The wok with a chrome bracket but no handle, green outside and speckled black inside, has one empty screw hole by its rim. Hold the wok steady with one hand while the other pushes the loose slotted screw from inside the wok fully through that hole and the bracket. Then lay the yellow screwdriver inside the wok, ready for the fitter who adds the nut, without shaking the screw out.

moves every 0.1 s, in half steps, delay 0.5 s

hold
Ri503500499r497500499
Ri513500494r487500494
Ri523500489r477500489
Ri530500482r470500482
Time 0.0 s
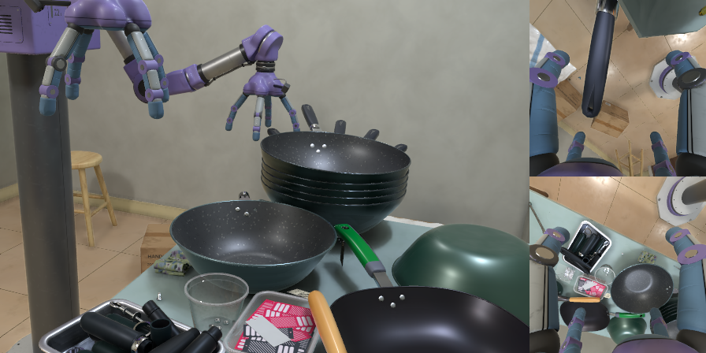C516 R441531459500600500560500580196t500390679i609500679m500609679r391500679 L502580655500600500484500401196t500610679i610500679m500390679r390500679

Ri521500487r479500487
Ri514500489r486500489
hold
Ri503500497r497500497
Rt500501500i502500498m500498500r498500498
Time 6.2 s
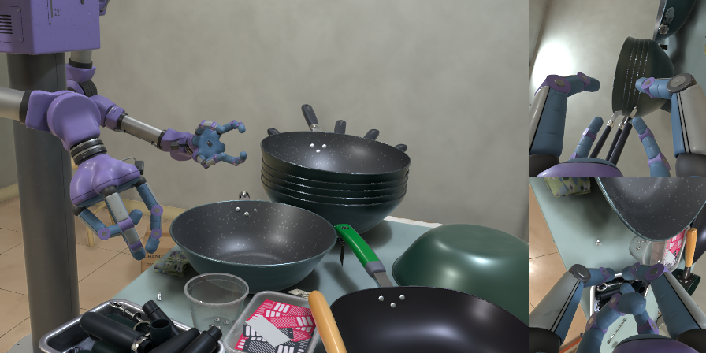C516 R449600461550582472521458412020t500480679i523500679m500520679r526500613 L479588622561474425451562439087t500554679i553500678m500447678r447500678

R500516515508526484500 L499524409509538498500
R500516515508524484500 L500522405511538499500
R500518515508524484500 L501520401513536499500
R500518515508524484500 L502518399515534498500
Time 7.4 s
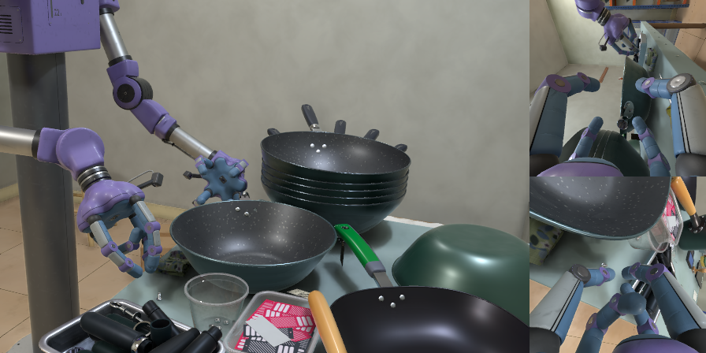C516 R450612470556569455454481413020t500480679i523500679m500520679r526500613 L476604560487492401429570504087t500554679i553500678m500447678r447500678

R501516511507518487500 L507506479513502497500
R500508506
hold
hold
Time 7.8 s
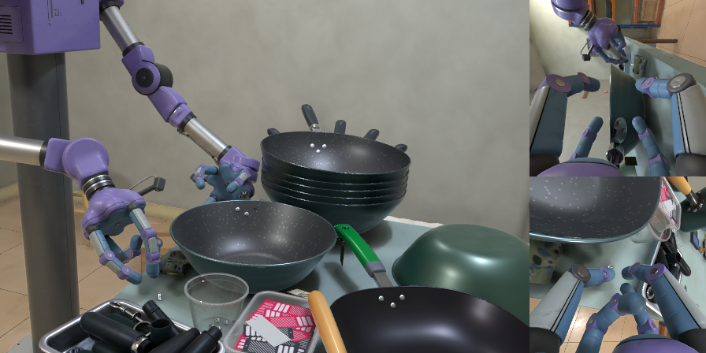C516 R450617473556566449436494423020t500480679i523500679m500520679r526500613 L477606547478508403432571522087t500554679i553500678m500447678r447500678

R501500498
R510504492
R521508489
R524512488
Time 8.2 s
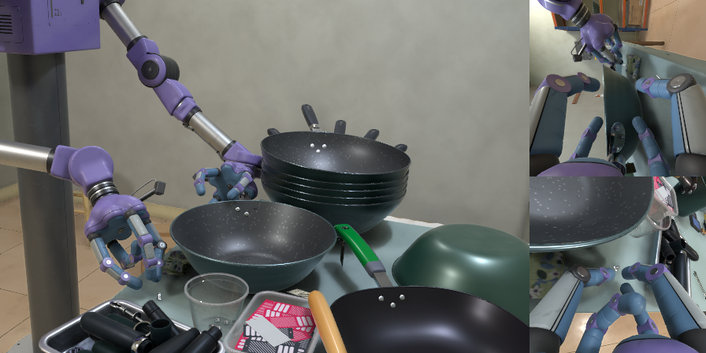C516 R450619474555564447430500428020t500480679i523500679m500520679r526500613 L478607545477514404434570526087t500554679i553500678m500447678r447500678

R522512485
R521514485
R521512485
R511508490
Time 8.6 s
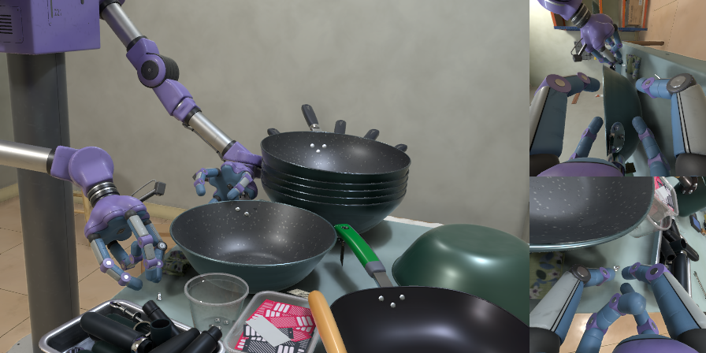C516 R451620473555564447430500428020t500480679i523500679m500520679r526500613 L478607545477514404434570526087t500554679i553500678m500447678r447500678

hold
hold
Rt500502501m500498500
hold
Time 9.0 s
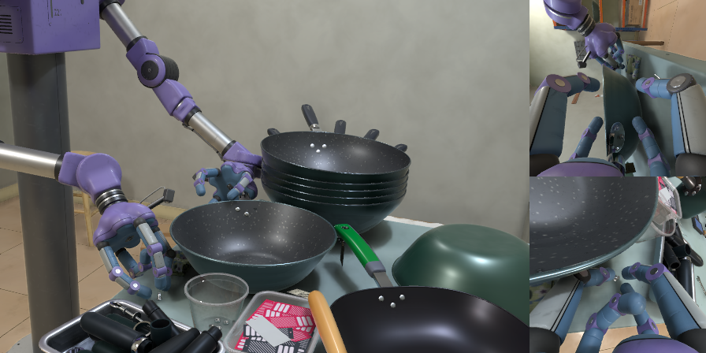C516 R456623470555564447430500428020t500480679i523500679m500520679r526500613 L478607545477514404433570526087t500554679i553500678m500447678r447500678

Rt500503501m500498500
Rt500503500m500498500
Rt500503500m500498500
Rt500504500m500498500
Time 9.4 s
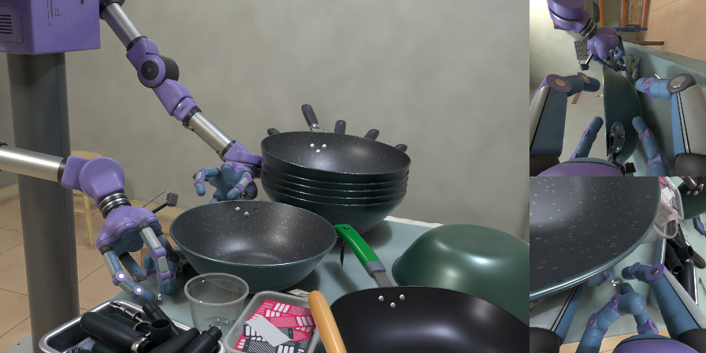C516 R457623469555564447430500428019t500481680i523500679m500519679r526500613 L478607545477514404433570526087t500554679i553500678m500447678r447500678

Rt500504499m500498500
Rt500506498m500498500
Rt500506498m500498500
Rm500498500
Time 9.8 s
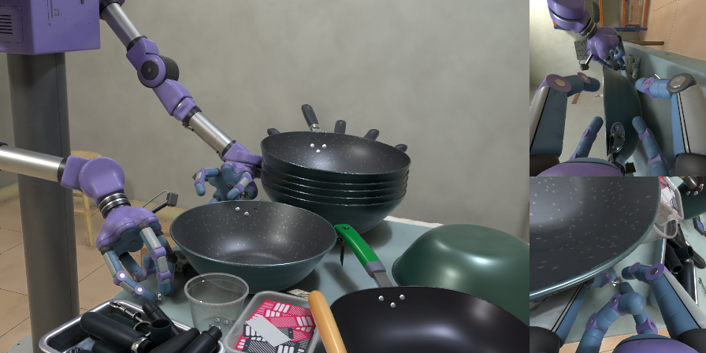C516 R457623469555564447430500428013t500484680i523500679m500517679r526500613 L478607545477514404433570526087t500554679i553500678m500447678r447500678

Rm500498500
Rt500502499
R500500500501500502500t500499500
R499496498510502511500t500497501m500498500
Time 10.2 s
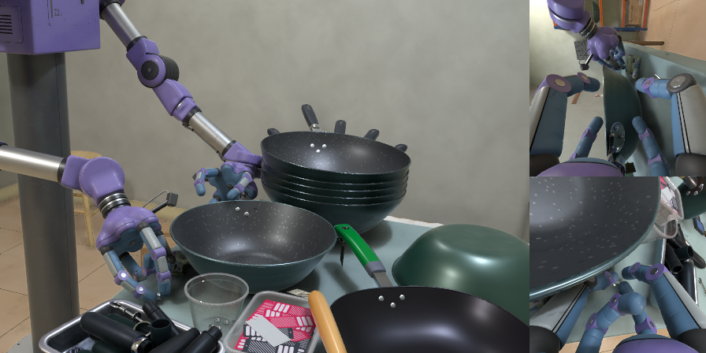C516 R457623469555564447430500428004t500491678i523500679m500515680r526500613 L478607545477514404433570526087t500554679i553500678m500447678r447500678

R497490497519502522500t500496501
R495488497526500526500m500497499
R492490498528498528500t500502499m500495498
R488490497528500528500t500504498m500495498
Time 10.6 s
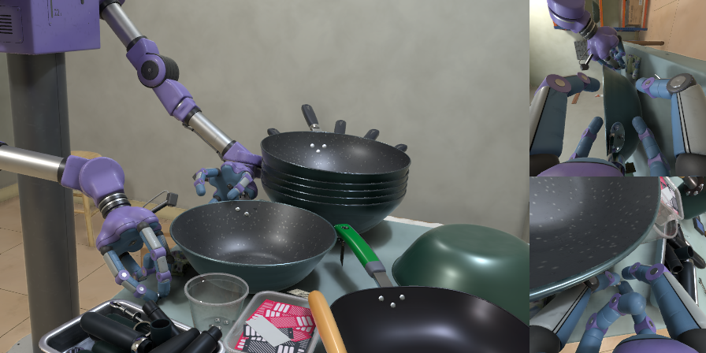C516 R457623469554566448430500428004t500491679i523500679m500514680r526500613 L478607545477514404433570526087t500554679i553500678m500447678r447500678

R486492498528500528500t500505497m500495497
R484494498528500528500t500507496m500494497
R482496497528500528500t500508496
R482496497527500530500t500508496
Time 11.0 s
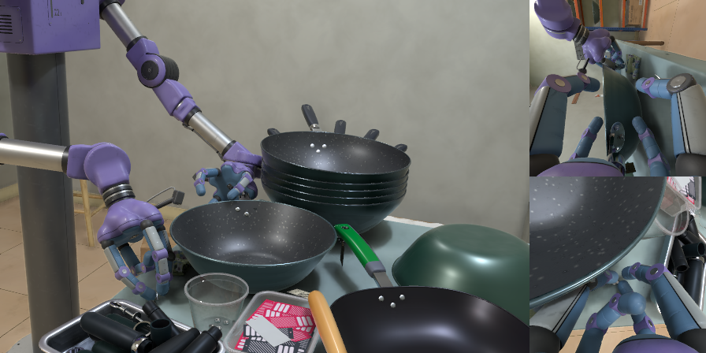C516 R455622469542581459430500428004t500488679i523500679m500512679r526500613 L478607545477514404433570526087t500554679i553500678m500447678r447500678

R482496497527500530500m500494497
R485498496528500528500t500505497m500494497
R485500496528500528500t500503498m500494497
R486502496528500528500
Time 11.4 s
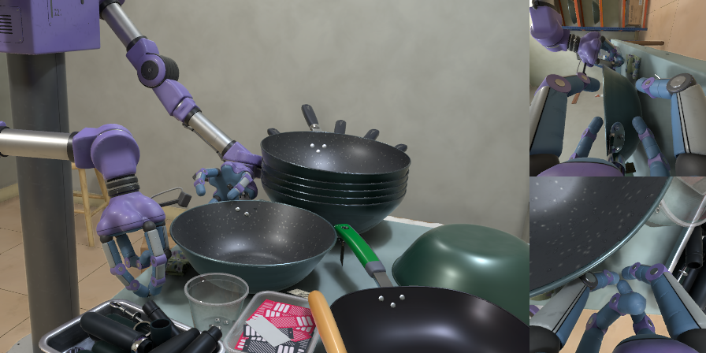C516 R451621470525594476430500428001t500491678i523500679m500512679r526500613 L478607545477514404433570526087t500554679i553500678m500447678r447500678

R491504496528502528500
R495506495526502527500
R499506498524500527500
R500504500514498516500
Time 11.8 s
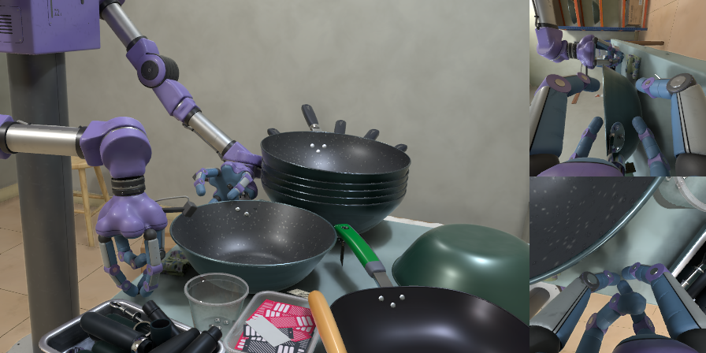C516 R447621470505600495431500428001t500492678i523500679m500512680r526500613 L478607545477514404434570526087t500554679i553500678m500447678r447500678

R500502500505500505500
R498500499499500502500 L500500500
hold
hold
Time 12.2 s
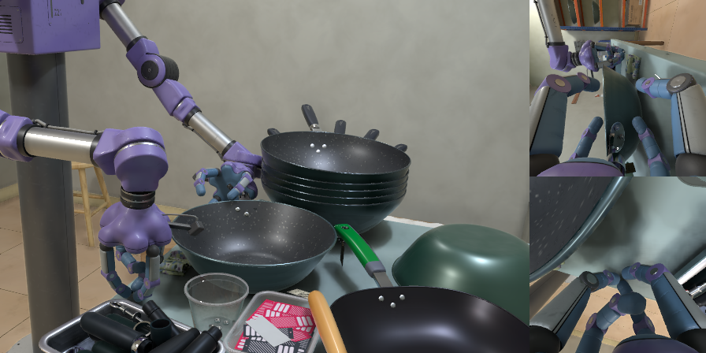C516 R445622470484597516430500428001t500492678i523500679m500512680r526500613 L478607545477514404433570526087t500554679i553500678m500447678r447500678

Rt500496501m500502500
hold
Rt500496501m500502500
Rt500496501m500502500
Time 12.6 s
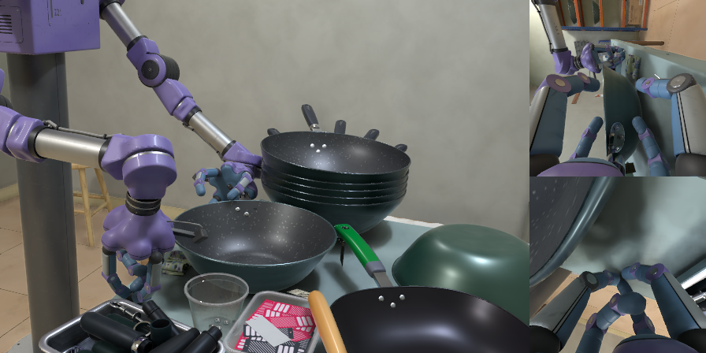C516 R444622470482597517430500428001t500492678i522500679m500512680r526500613 L478608545477514404433570526087t500554679i553500678m500447678r447500678

Rt500496501m500502500
Rt500496501m500502500
Rt500496501m500502500
Rt500496501m500502500
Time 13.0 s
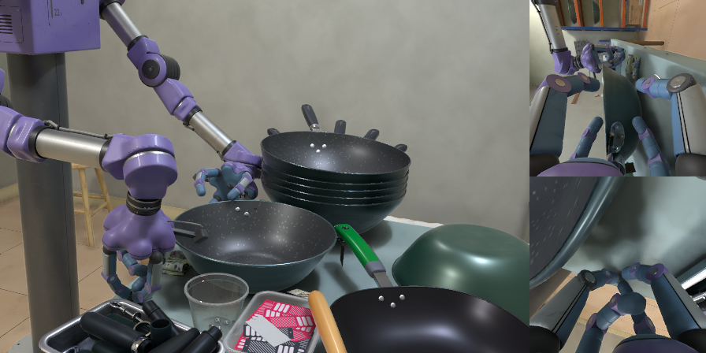C516 R444622470483597517430500428007t500487679i522500679m500514680r526500613 L478608545477514404433570526087t500554679i553500678m500447678r447500678

Rt500496501m500502500
Rt500496500m500502500
Rm500502500
Rt500500499m500502500
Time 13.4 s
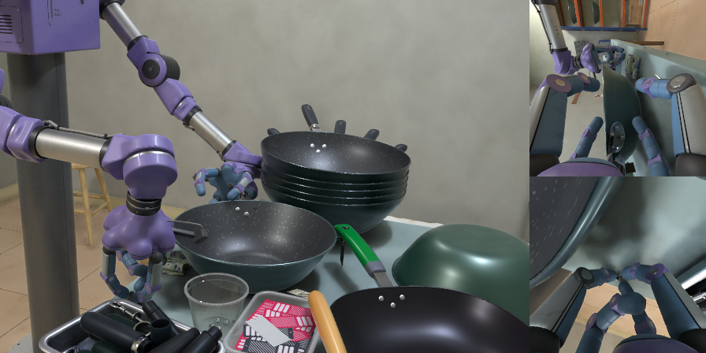C516 R444622470483597517430500428016t500481681i522500679m500517680r526500613 L478608545477514404433570526087t500554679i553500678m500447678r447500678

R500498500499500498500t500502498m500502499
R498488499490500489500
R496478501478500480500
R495482505474500474500
R495492505474500473500
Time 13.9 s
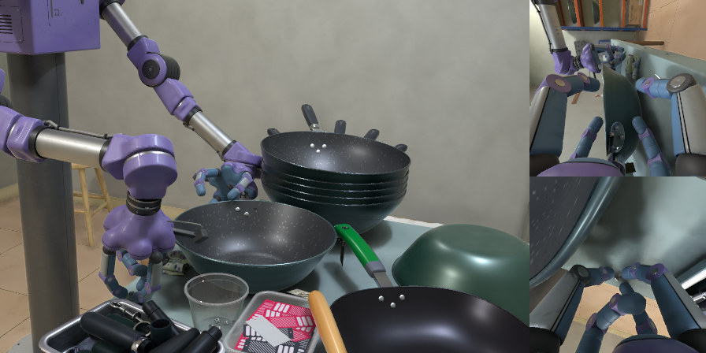C516 R444622470483597517430500428021t500478681i522500679m500518680r526500613 L478608545477514404433570526087t500554679i553500678m500447678r447500678

R494498507476500473500
R492500508476500473500
R491500510474500473500
R489500512474500473500
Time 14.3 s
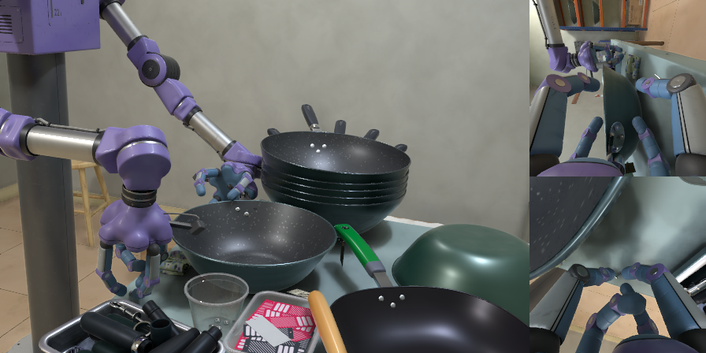C516 R444619469493600506430499428021t500480679i522500679m500520679r526500613 L478607545477514404433570526087t500554679i553500678m500447678r447500678

R486502515474500473500
R484502514474500473500
R483502516474500473500
R483502516476500475500
